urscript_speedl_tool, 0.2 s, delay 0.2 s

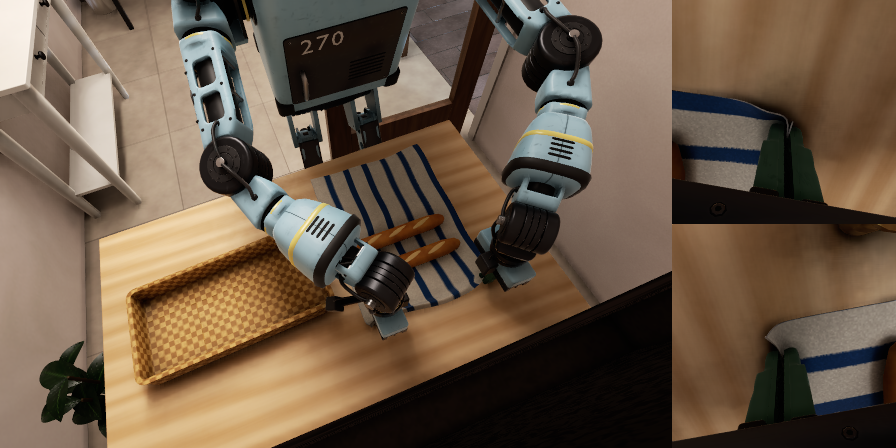R 39 723 183, 1 100 0, -34 1 94, 3. L 266 723 266, -1 100 -1, 33 -1 -94, 3. Base. Camera 736, -6 87 49, 100 7 0

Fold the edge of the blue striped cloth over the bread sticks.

speedl(in_tool([-0.001, 0.001, 0.005, 0.00, 0.00, 0.00]), a=5) # right
rq_move(255) # right
speedl(in_tool([0.000, 0.000, 0.000, 0.00, 0.00, 0.00]), a=5) # left
rq_move(255) # left
set_base([0.000, 0.000, 0.00])
